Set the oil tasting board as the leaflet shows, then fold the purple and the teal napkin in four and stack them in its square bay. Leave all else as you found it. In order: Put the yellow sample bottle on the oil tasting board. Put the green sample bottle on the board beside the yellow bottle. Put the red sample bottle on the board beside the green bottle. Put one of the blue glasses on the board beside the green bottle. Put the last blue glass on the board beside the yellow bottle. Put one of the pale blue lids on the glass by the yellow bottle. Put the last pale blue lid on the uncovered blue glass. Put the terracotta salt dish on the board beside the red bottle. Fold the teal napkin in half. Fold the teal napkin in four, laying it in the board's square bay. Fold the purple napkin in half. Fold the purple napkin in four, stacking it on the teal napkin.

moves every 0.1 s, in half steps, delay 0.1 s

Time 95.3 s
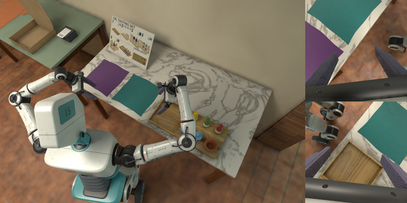C562 R494764386458591505511500599128e525732314 L391769419542591506515500401094e295731393

B557496433
B552496439
B545497448
B536499458
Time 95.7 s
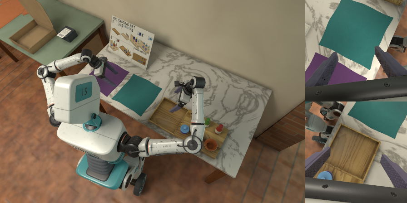C562 R517764388460591513531500595128e532732310 L422769441542591497494500400094e323731436

R498498500 B525499469
L496498499 B515500482
hold
R498498501
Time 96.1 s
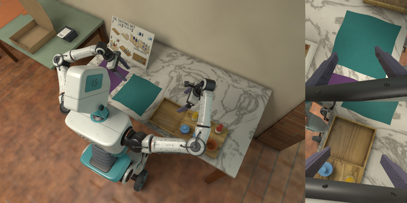C562 R527764386461591517541500591128e535732308 L439769449541591493484500401094e339731454

hold
L500500500
hold
hold
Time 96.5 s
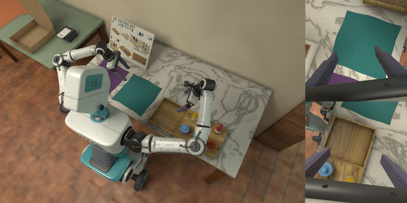C562 R527764387461591517541500591128e534732308 L438769449542591493484500401094e339731454

R483512510500502500460 L493518502500506500460
R466524523500504500460 L488538507501514502460
R451536533499506498460 L483558512501522502460
R439544541499506498500 L478570513501528502469
